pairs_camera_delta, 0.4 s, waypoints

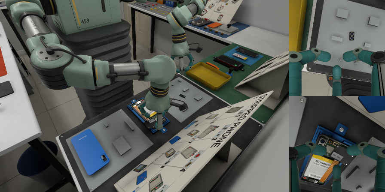R 43 95 599, -4 73 68, -80 39 -46, 44, tips 0 -30 133, 26 15 133, -26 15 133. L 185 -114 733, 21 84 50, -17 53 -83, 27, tips 0 21 133, 19 -11 132, -18 -10 133. Base. Camera 517, 1 -72 -70

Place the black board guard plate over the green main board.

R: position x=-13 y=+4 z=-2 rotation rx=-1.5 ry=+0.3 rz=+3.1 grip=+1 thumb thumb_x=+0 thumb_y=+0 thumb_z=+0 index index_x=+0 index_y=+0 index_z=+0 middle middle_x=+0 middle_y=+0 middle_z=+0 | L: position x=+0 y=+0 z=+0 grip=+1 thumb thumb_x=+0 thumb_y=+0 thumb_z=+0 index index_x=+0 index_y=+0 index_z=+0 middle middle_x=+1 middle_y=+0 middle_z=+0
